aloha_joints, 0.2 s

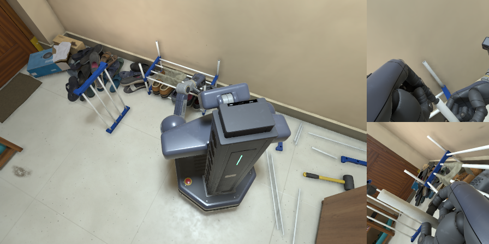R joints 22 20 -24 59 103 -67 -10, 522 -24 319, -22 98 3, 97 22 -5, 3, tips 17 33 107, 19 56 108, 6 45 62, -10 43 56, -22 42 51. L joints -1 26 -17 104 33 -69 -15, 520 -28 425, 26 -36 -89, -67 60 -44, 0, tips 21 -44 81, 17 -48 124, 7 -43 74, -10 -40 66, -23 -39 60. Torso joints 19. Base. Camera -383 186 1586, 48 -2 -88, -15 -99 -5
[-0.019, 0.446, -0.297, 1.810, 0.568, -1.196, -0.267, 0.00, 0.021, -0.044, 0.081, 0.017, -0.048, 0.124, 0.007, -0.043, 0.074, -0.010, -0.040, 0.066, -0.023, -0.039, 0.060, 0.379, 0.353, -0.420, 1.027, 1.799, -1.167, -0.177, 0.03, 0.017, 0.033, 0.107, 0.019, 0.056, 0.108, 0.006, 0.045, 0.062, -0.010, 0.043, 0.056, -0.022, 0.042, 0.051, 0.019, 0.000, 0.000, 0.000]

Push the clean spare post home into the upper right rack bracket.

[-0.016, 0.426, -0.297, 1.804, 0.571, -1.176, -0.285, 0.00, 0.021, -0.044, 0.081, 0.018, -0.047, 0.124, 0.007, -0.043, 0.074, -0.010, -0.040, 0.067, -0.022, -0.039, 0.060, 0.379, 0.353, -0.420, 1.029, 1.798, -1.167, -0.176, 0.00, 0.020, 0.048, 0.099, 0.024, 0.034, 0.091, 0.006, 0.045, 0.062, -0.010, 0.043, 0.055, -0.022, 0.042, 0.051, 0.019, 0.000, 0.000, 0.000]
